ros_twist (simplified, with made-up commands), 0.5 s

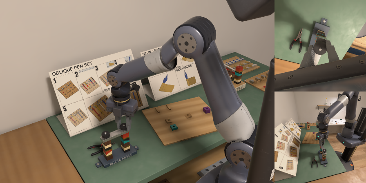R 506 137 140, 0 -1 -100, -88 -47 0, 31. Base. Camera -283 668 876, 68 -52 -52, -63 -78 -4

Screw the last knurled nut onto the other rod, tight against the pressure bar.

twist: {linear: {x: 0.000, y: 0.000, z: -0.001}, angular: {x: 0.00, y: -0.01, z: -2.23}}
gripper: {position: 0.000}
cmd_vel: {linear: {x: 0.000, y: 0.000}, angular: {z: 0.000}}
